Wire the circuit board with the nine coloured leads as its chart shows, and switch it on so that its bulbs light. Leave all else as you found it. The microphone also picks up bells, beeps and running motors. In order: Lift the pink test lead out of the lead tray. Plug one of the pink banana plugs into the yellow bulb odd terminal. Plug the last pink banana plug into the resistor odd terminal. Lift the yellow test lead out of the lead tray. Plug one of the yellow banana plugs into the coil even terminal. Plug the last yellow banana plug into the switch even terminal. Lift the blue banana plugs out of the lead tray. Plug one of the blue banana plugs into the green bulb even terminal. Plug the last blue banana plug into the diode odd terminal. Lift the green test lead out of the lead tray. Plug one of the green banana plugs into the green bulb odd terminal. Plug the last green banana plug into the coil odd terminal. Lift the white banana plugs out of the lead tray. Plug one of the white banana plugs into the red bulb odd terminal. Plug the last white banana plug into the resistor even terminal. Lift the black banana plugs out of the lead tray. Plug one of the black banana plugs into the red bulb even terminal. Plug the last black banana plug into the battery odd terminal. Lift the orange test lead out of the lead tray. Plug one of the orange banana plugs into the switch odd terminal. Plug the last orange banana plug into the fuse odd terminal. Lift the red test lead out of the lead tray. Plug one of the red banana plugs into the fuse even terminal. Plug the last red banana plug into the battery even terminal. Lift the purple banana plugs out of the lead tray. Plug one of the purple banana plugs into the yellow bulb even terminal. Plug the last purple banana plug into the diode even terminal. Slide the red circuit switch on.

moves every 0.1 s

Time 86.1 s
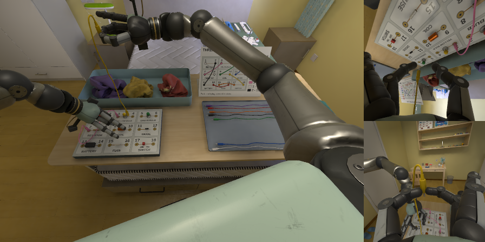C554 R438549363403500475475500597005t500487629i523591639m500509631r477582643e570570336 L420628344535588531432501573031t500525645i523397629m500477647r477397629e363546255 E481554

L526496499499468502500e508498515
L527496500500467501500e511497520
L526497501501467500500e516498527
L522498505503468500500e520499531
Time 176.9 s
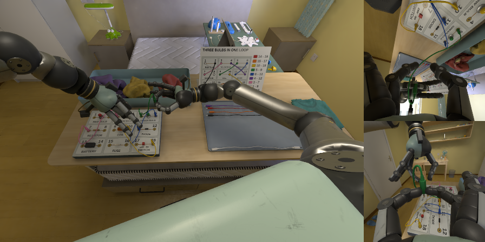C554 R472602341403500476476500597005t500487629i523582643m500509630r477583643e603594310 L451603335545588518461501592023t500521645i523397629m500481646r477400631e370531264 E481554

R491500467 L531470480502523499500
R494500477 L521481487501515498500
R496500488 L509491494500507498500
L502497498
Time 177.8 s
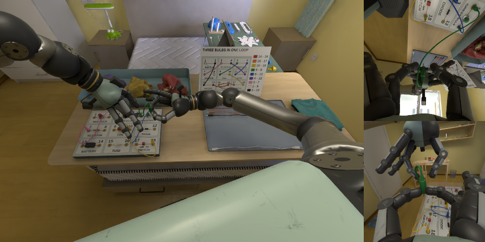C554 R469602333403500476476500597005t500487629i523582643m500509630r477583643e604597307 L458596330549587510480500598023t500521645i523397629m500481646r477400631e373527266 E481554

R501499500
R501500500
hold
hold
hold
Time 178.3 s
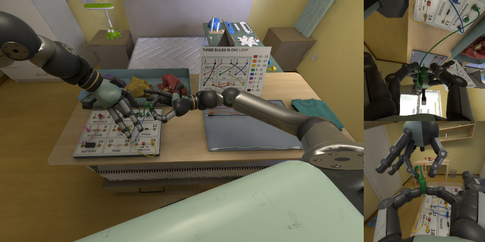C554 R470602334403500476476500597005t500487629i523582643m500509630r477583643e605596306 L458596330549587510479500598023t500521645i523397629m500481646r477400631e373527266 E481554

L503499497500494500500t500502500m500497500
L506497496500488500500
L510495494500479501500
L514495493500472501500m500499500
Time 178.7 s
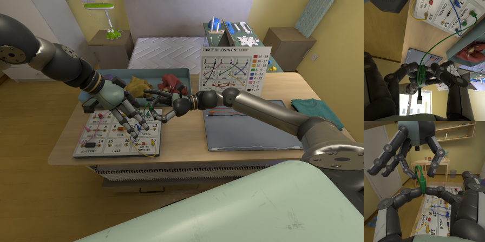C554 R470602334403500476476500597005t500487629i523582643m500509630r477583643e605596306 L461596329546587518462500593027t500523645i523397629m500478647r477400631e372527265 E481554

L517496496500472500500e506493506
L517497500501477499500e512491511
L514498503501484499500
L510499503500490499500
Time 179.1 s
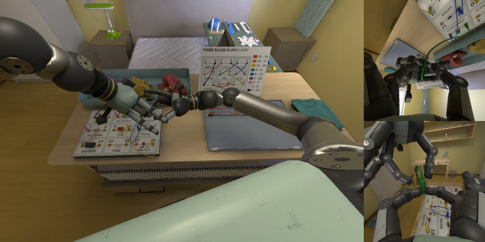C554 R469602334403500476476500597005t500487629i523582643m500509630r477583643e604597307 L467595330538587533435500576027t500523645i523397629m500478647r477400631e376524269 E481554

L505500501
hold
hold
hold
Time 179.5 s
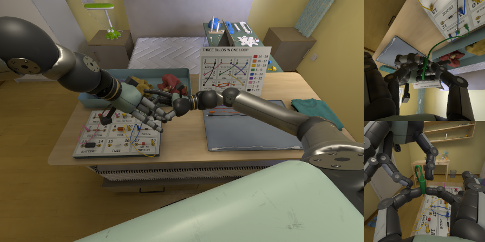C554 R469602334403500476476500597005t500487629i523582643m500509630r477583643e605596307 L469595330536587535430500572027t500523645i523397629m500478647r477400631e377524270 E481554

L502500501t500499500m500502500r500498498
R500499499 L504501504t500496500m500505500
L504501504
Rt500502500 L503500502t500496500m500505500
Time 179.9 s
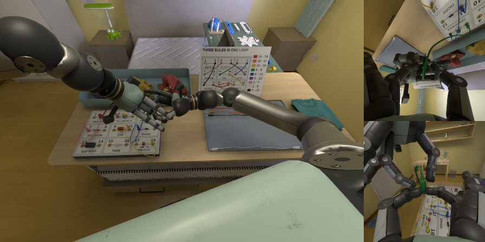C554 R470602334403500476476500597005t500487629i523582643m500509630r477583643e604596306 L470595332536587534431500572022t500521645i523397629m500481646r477400632e378524272 E481554

Lt500496500m500505500
Lt500496500m500505500
Lt500496500m500505500
Lt500496500m500505500
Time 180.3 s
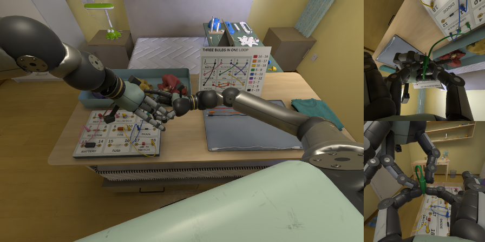C554 R469602334403500476476500597005t500487629i523582643m500509630r477583643e604597307 L470595332536587534431500572014t500517645i523397629m500485647r477400632e379524272 E481554

Lt500496501m500505500
Lt500501500m500506499
Lm500507499
hold
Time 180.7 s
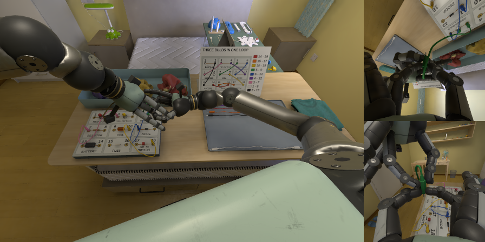C554 R469602334403499476476500597005t500487629i523582643m500509630r477583643e604597307 L470595332536587534430500572009t500516645i523397629m500489647r477400632e379524272 E481554

Lt500498499m500502499
Lt500488496i500502502m500515493r500499499
L499500499501500501500t500480491i500505504m500527484r500502502
Lt500479490i500508507m500530482r500505504
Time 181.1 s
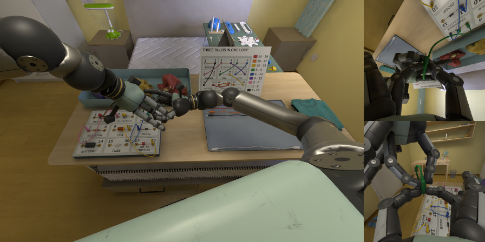C554 R469602334403500476476500597005t500487629i523582643m500509630r477583643e604597307 L470595332536587535431500572005t500514644i523399631m500491646r477402633e379524272 E481554

L499500499t500487495m500522489r500507505
Lt500491497i500506505m500516493r500507505
Lt500490496i500507505m500518491r500507505
Lt500487494m500521489r500507504
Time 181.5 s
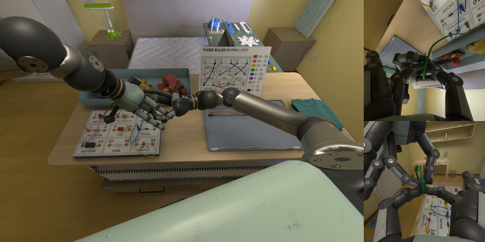C554 R469602334403500476476500597005t500487629i523582643m500509630r477583643e604597307 L470595332536587535431499572005t500514644i523407637m500491646r477409639e379524272 E481554

Rt500502499m500496498 L500500499t500484492m500526485r500505503
Rt500501499m500499499 Lt500481491i500503502m500529483
Rt500499500m500501500 Lt500480490i500503502m500532480r500504502
Lt500479489m500533479
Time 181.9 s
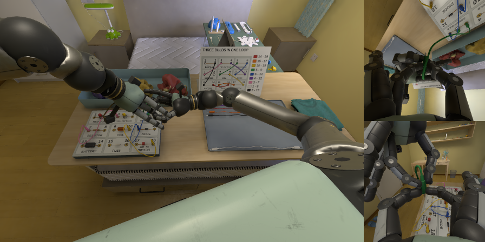C554 R469602334403500476476500597006t500486629i523582643m500510631r477583643e604597307 L470595332536587535431499572004t500513644i523412640m500491646r477415642e379524272 E481554

Rt500498500m500501500 Lt500484493i500502501m500526486r500504502
Rt500498500m500501500 Lt500490496i500502501m500517492r500505502
Rt500496500m500503500 Lt500491497m500516493
Rt500493500i500507496m500506500r500507496 Li500502501
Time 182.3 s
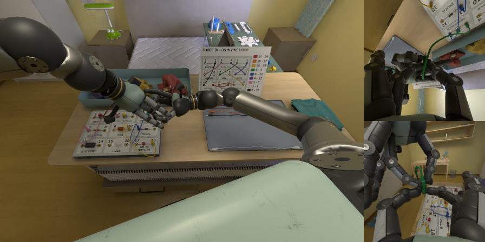C554 R469602334403500476476500597009t500484629i523582643m500511631r477583643e604596307 L470595332535587535431499572005t500514644i523415642m500491646r477421645e379524272 E481554

Rt500493500i500513492r500513492 Li500502501r500502501
Ri500515490m500504500r500513491
Rt500500499i500512492r500512491
Rt500502500i500509493r500508493 Lt500490496i500502501
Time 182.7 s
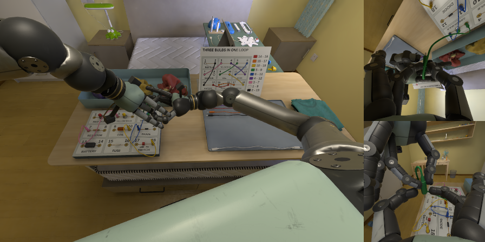C554 R469602334403500476476500597020t500479629i523599633m500517631r477598633e604596307 L470596332535587535431499572005t500514645i523416643m500491646r477423645e379524272 E481554

R501499499r500506495
R505500500t500502500
R511501502501500499500i500503497
R521502504503500499500
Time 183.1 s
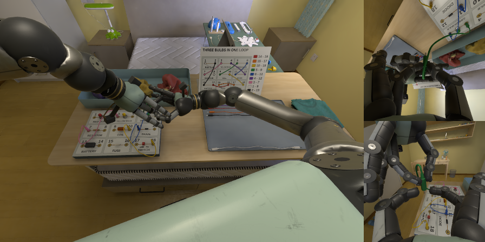C554 R473602335403501476476499597018t500481629i523600632m500517631r477602629e606595306 L470596332536587535431499572005t500514645i523418644m500491646r477423645e379524272 E481554

R528502507506499499500
R529501510514498496500r500501500
R526500512523498493500 L498500499
R523499513530496492500 L491503501500499500500
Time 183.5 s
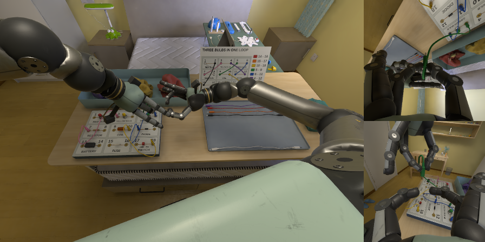C554 R485603340404514475473477593018t500481629i523600632m500517631r477603629e613586305 L469596332535587535431499572005t500514645i523418644m500491646r477423645e379524272 E481554

R522499513533493491500 L482508503500498500500
R521498514534491490500 L468514507500496500500
R521498515535489489500 L456520510500495500500
R521498514534487489500 L452523511500495500500
